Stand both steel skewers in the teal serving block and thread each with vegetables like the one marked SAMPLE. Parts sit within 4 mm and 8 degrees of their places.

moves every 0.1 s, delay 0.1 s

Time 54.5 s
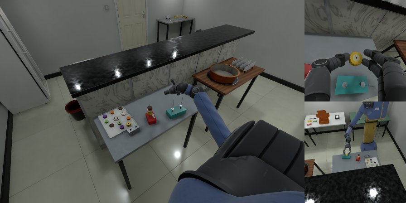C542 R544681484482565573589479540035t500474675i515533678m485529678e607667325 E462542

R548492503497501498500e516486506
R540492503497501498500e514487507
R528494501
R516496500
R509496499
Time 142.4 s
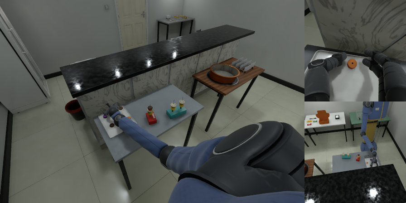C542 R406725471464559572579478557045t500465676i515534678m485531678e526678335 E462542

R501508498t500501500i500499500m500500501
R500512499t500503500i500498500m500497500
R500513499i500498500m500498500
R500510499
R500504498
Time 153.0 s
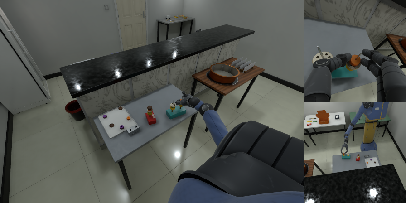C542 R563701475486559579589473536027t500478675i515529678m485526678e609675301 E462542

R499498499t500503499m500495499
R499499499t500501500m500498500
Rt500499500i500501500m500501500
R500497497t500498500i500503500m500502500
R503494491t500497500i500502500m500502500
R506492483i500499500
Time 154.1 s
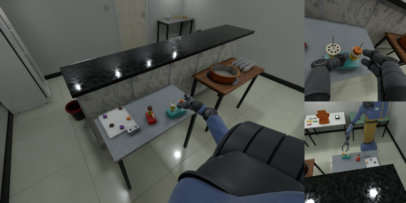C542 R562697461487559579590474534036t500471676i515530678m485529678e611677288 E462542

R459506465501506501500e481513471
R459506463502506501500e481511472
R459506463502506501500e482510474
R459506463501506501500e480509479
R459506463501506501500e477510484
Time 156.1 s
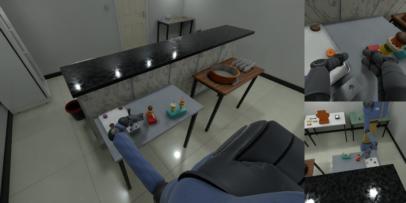C542 R463719445520563575597478492038t500469677i515530678m485530678e514691296 E462542

R463507518497504501500e459480528
R472505512498503501500e471484520
R483502507
R492499502
hold
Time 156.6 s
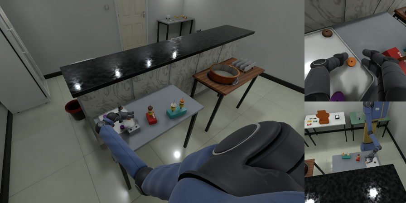C542 R446724454525566571597478486038t500469677i515530678m485530678e495681308 E462542

hold
hold
R500499499
hold
hold
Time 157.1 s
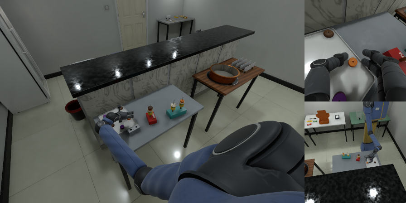C542 R445724454524566571597479487038t500469677i515530678m485530678e495681309 E462542

hold
hold
R499507499t500501500m500499500
R499515500
R499516500
R499512499
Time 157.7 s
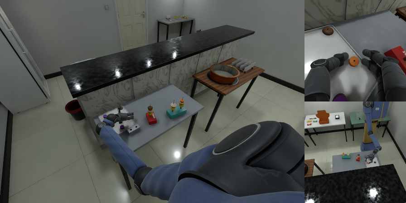C542 R445730455525566571597478487037t500470677i515530678m485529678e494681308 E462542

R500506498
hold
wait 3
Rt500503500m500498500
Rt500507498m500495499
Rt500507498
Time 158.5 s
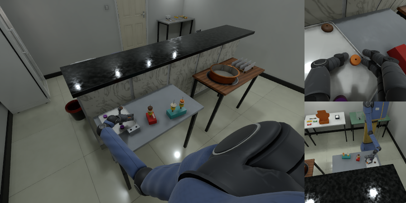C542 R445732455524566571597479487035t500471677i515530678m485528678e495682308 E462542

Rt500507498m500495499
Rt500506498m500495498
Rt500506498m500495499
hold
hold
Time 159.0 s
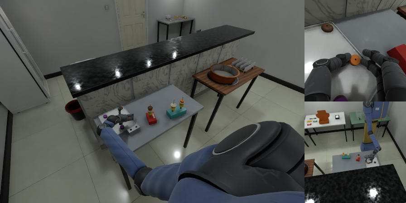C542 R445731455524566571597479487028t500477675i515530678m485525678e495682308 E462542

Rt500504499
Rm500494498
hold
hold
R500489499
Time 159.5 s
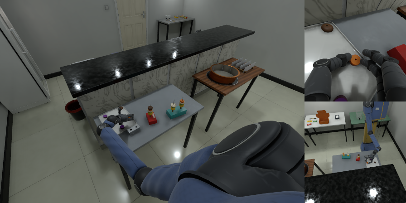C542 R445731455524566571597479487027t500478675i515530678m485525678e495682308 E462542

R501480500
R508473506501500500500e505499509
R517471513e511500514
R528473523501499500500
R536478529502499499500
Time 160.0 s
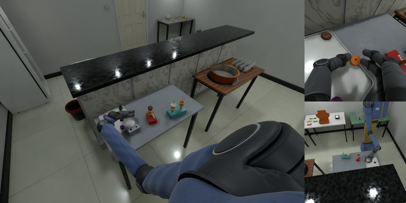C542 R449721458524565572597479487027t500478675i515530678m485525678e497682311 E462542

R539480532503499499500e524501519
R539479532503498499500e526500520
R540479532e525499519
R539479531502499500500e524499519
R540479531503499499500e524498519
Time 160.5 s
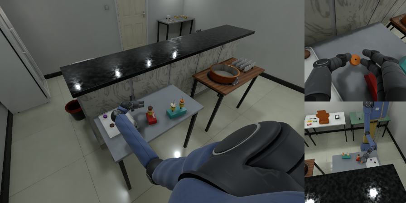C542 R470711476523563575597478489027t500478675i515530678m485525678e510682320 E462542

R541478529502498499500e524498517
R544477523e525499513
R546477515501498500500e528501508
R549477506501498499500e531504502
R550477497500498499500e532505497
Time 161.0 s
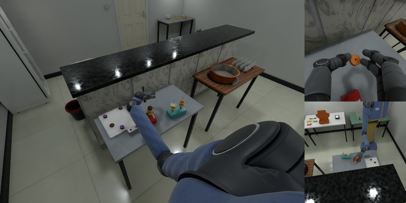C542 R496699491521561577597477491027t500478675i515530678m485525678e528683327 E462542

R549478489e532506493
R549478486499499500500e532506491
R549480484498499499500e531505491
R550479484498499499500e530504491
R549479484498499499500e528503491
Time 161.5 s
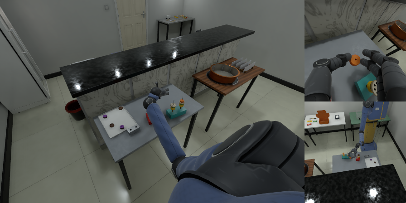C542 R521689486520562576597476494027t500478675i515530678m485525678e542686323 E462542

R548479485498499499500e525502492
R543481486498499499500e519502492
R537484487498499500500e513502493
R526488491e506501496
R516492494499500499500e502500498
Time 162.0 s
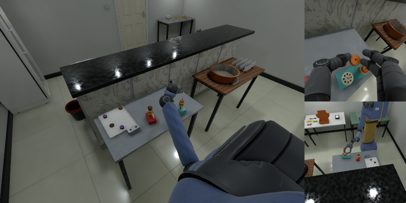C542 R546679478518565574597475498027t500478675i515530678m485525678e555687317 E462542

R508495496e499500500
R504496497e498500500
R502497498e497500501
Re497500501
hold
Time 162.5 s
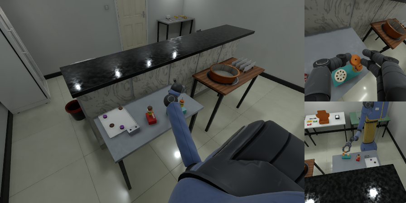C542 R551677477519566573597474498027t500478675i515530678m485525678e557687316 E462542

hold
hold
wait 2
R493500491
R486503483
R482506478
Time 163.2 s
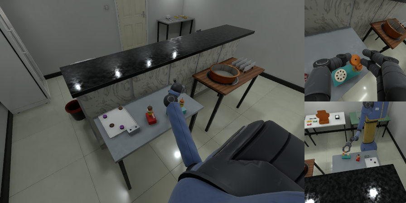C542 R550678476519566573597474498027t500478675i515530678m485525678e558687315 E462542

R482507478e510502490
R487507484
R494508492
R498506497
R499503498
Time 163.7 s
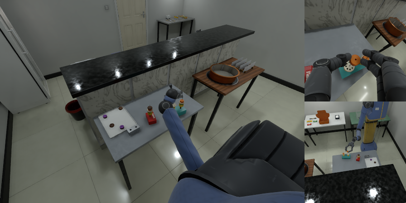C542 R543683467519565573597474498027t500478675i515530678m485525678e563689310 E462542

hold
hold
hold
R500499498
R500500498
R500500498
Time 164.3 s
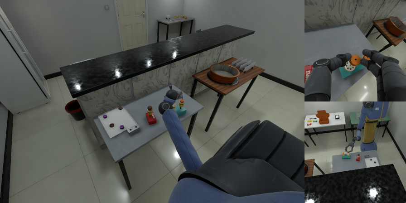C542 R543684467519566573597474498027t500478675i515530678m485525678e561689309 E462542

R500500498
R500501498
R500501498
hold
hold
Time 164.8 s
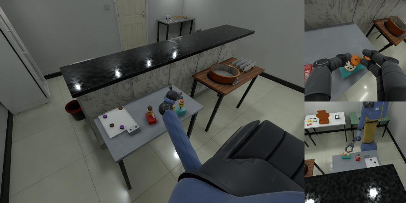C542 R543686467519566573597474498027t500478675i515530678m485525678e560690308 E462542

hold
R499507498
R499516498
R500523498
R500525499e485505486
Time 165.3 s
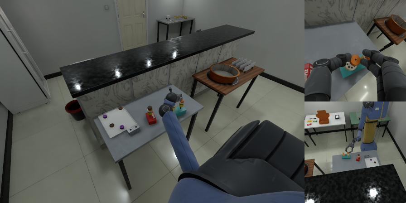C542 R543691467519566573597474498027t500478675i515530678m485525678e557691305 E462542

R500521498
R500513498
R500505498
hold
hold
